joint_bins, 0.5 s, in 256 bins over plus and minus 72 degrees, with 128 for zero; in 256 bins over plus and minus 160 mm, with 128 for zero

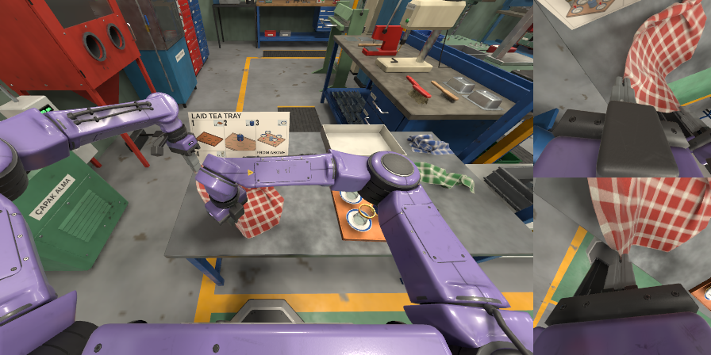R joints 93 5 92 99 56 109 11, 368 103 973, 3 4 -100, 75 -66 0, 2. L joints 124 36 41 78 -17 -90 19, 565 254 989, -12 -19 -97, -46 -86 22, 2. Torso joints 741. Base. Head 0 50. Camera 127 0 1452, 64 0 -77, 0 -100 0

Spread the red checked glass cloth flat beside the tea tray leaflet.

134 143 135 143 132 129 118 1 139 129 123 131 146 119 162 0 127 128 128 128 128 128
